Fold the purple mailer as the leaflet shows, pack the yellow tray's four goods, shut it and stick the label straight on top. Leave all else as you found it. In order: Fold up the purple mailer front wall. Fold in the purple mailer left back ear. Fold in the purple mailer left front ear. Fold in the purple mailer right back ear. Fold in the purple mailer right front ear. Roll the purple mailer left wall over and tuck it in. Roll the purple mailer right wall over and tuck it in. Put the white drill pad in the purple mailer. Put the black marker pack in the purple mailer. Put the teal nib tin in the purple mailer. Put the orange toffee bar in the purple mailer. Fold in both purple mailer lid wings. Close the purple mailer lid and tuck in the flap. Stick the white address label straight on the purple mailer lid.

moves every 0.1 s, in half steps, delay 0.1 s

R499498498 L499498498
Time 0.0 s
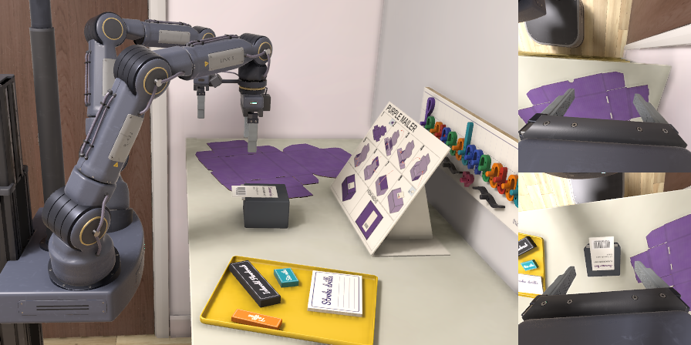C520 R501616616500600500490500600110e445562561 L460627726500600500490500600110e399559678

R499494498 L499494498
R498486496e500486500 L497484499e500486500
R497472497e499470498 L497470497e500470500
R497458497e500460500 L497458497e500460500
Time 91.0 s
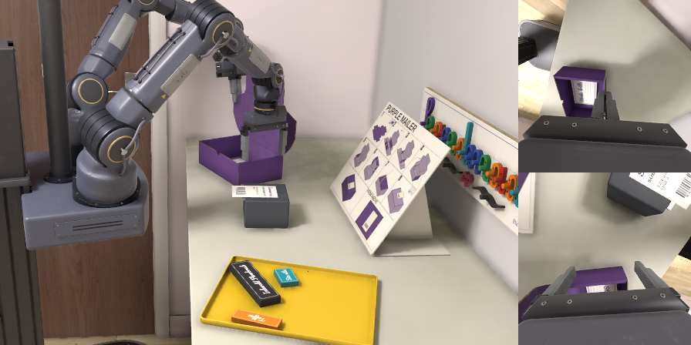C520 R511640658500600500415500448107e475541601 L488621743513597478583502555002e414541722

R502498392500504500460
R496498388500504500471
R493500391
R493500391498502501500
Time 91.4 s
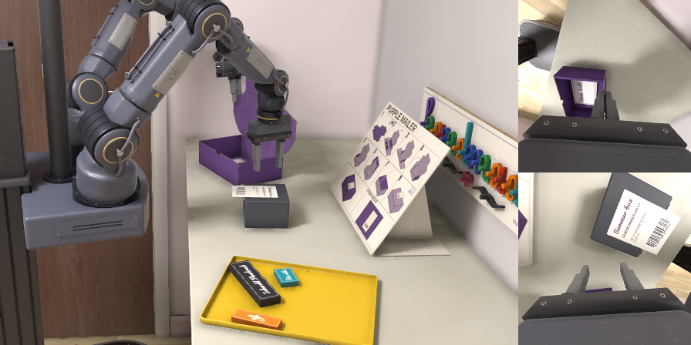C520 R513639635500600500413501450050e472535585 L488621743513597478583501555002e414541722

R494498389498504501500
R493498391
R493500391500502500500
R493500391500504500500
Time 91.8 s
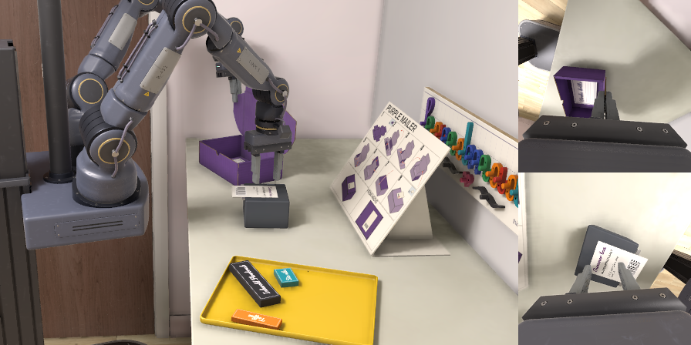C520 R512639612500600500412500452049e466531571 L488621743513597478583501555002e414541722

R493498391
R493498391500502500500
R492498390500504500500
R492498394
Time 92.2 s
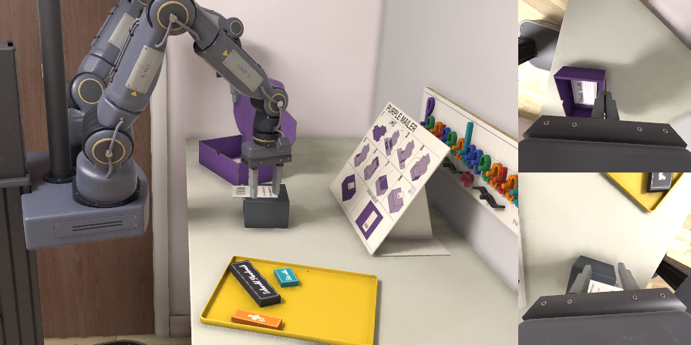C520 R510640588500600501412500453049e458529560 L488621743513597478583501555002e414541722

R493500391
R494500393497504499500
R494498393
R492498394500502500500
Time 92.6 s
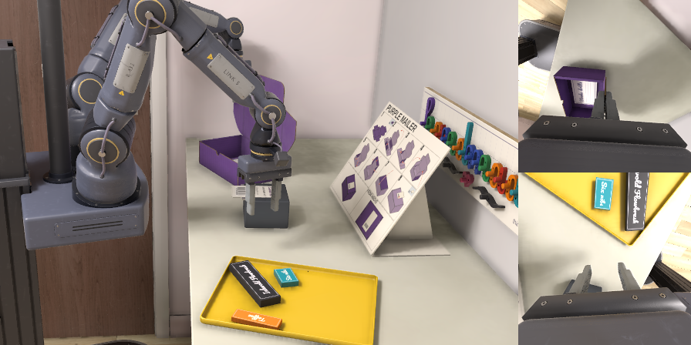C520 R509640565500600500410500456049e452528554 L488621743513597478583501555002e414541722

R492502390500504500500
R493510391
R494524399500502500500
R493534411500502500500
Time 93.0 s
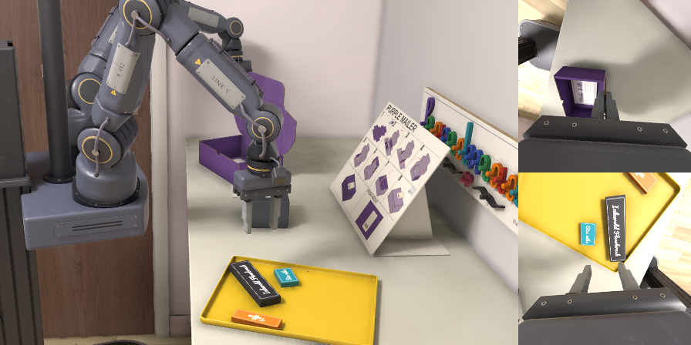C520 R508640542500600500409500458049e451529550 L488621743513597478583501555002e414541722

R495532434498504501500
R495522460
R498510481
R498504495
